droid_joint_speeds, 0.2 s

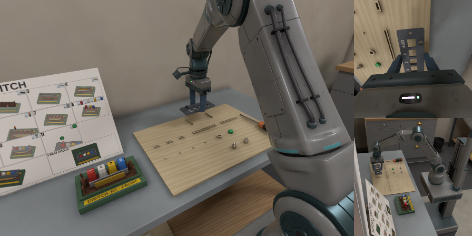R joints 1 29 -17 92 10 59 -110, 590 -122 928, 1 0 -100, 100 0 1, 59. Torso joints 431. Camera 14 280 1270, 77 -41 -49, -49 -87 -4

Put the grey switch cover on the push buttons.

[-0.33, -0.34, 0.03, 0.28, -0.13, 0.04, 0.39, 0.55, 0.000]
